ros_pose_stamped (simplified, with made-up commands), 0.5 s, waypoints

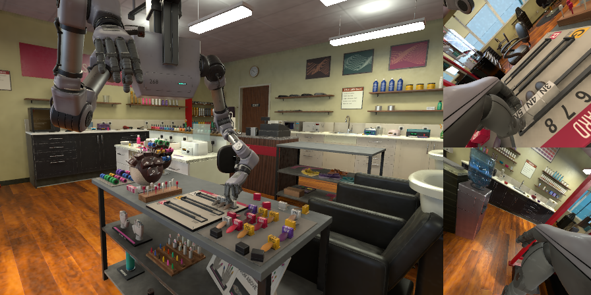R 542 -209 504, 6 12 -99, 100 3 7, 96, tips 15 -12 123, 26 105 124, 5 106 125, -16 106 122, -40 102 103. L 180 266 46, 12 -5 -99, -25 96 -8, 11, tips 15 -33 124, 22 -60 125, 5 -59 126, -12 -42 56, -28 -39 51. Base. Camera 1115 -271 431, -88 45 -13, 45 89 1
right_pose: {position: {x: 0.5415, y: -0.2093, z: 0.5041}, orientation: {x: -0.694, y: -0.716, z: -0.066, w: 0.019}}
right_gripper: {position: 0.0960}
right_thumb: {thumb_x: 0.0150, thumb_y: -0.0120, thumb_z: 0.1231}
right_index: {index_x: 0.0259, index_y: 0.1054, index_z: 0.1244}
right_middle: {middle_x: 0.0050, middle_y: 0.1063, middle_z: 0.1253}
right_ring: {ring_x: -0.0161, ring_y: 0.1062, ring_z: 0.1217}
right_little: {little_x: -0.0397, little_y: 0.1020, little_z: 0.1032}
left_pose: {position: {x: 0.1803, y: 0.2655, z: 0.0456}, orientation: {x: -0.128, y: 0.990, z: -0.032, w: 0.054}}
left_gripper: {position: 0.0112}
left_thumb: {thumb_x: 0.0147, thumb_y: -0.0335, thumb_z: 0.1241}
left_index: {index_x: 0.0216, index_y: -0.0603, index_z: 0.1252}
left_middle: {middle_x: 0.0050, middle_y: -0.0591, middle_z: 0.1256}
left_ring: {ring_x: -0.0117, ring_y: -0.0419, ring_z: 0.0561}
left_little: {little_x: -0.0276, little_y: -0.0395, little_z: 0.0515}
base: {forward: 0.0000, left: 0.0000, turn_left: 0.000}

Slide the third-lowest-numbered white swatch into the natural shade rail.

right_pose: {position: {x: 0.5410, y: -0.2089, z: 0.5038}, orientation: {x: -0.694, y: -0.716, z: -0.066, w: 0.019}}
left_pose: {position: {x: 0.1491, y: 0.2542, z: 0.0451}, orientation: {x: -0.130, y: 0.990, z: -0.024, w: 0.048}}
left_gripper: {position: 0.0000}
left_thumb: {thumb_x: 0.0173, thumb_y: -0.0528, thumb_z: 0.1169}
left_index: {index_x: 0.0206, index_y: -0.0511, index_z: 0.1215}
left_middle: {middle_x: 0.0050, middle_y: -0.0476, middle_z: 0.1202}
left_ring: {ring_x: -0.0116, ring_y: -0.0424, ring_z: 0.0561}
left_little: {little_x: -0.0276, little_y: -0.0405, little_z: 0.0505}
base: {forward: -0.0002, left: 0.0001, turn_left: 0.000}
